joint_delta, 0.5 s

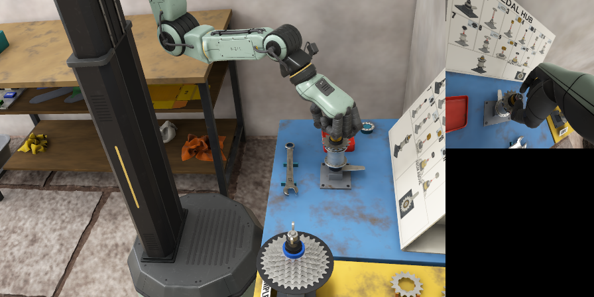R joints 31 3 100 -4 -64 6, 542 -264 964, 3 -2 -100, 81 -59 4, 11, tips 22 35 129, 23 78 131, 8 52 89, -13 48 79. Torso joints 839. Base. Camera 491 -1179 1679, -20 76 -62, 98 14 -14

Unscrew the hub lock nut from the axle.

R398531463242381935501t500499500i500500500m500500500r500500500 B500500500
